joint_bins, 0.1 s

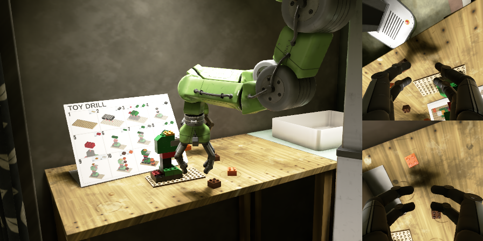R joints -1 8 30 56 142 108 -84, 569 -208 86, 10 -6 -99, -65 -76 -1, 30, tips 18 -23 131, 18 23 131, -18 23 131, -18 -23 131. L joints -14 -46 57 81 154 102 18, 352 105 76, 10 -13 -99, 81 59 1, 49, tips 18 32 147, 18 -32 147, -18 -32 147, -18 32 147. Torso joints 837. Base. Camera -233 901 427, 61 -77 -20, -79 -62 -4

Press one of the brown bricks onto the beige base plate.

130 143 118 114 135 115 118 61 128 128 128 128 128 128 128 128 128 128 128 128 116 126 124 133 122 128 164 100 128 128 128 128 128 128 128 128 128 128 128 128 128 128 128 128
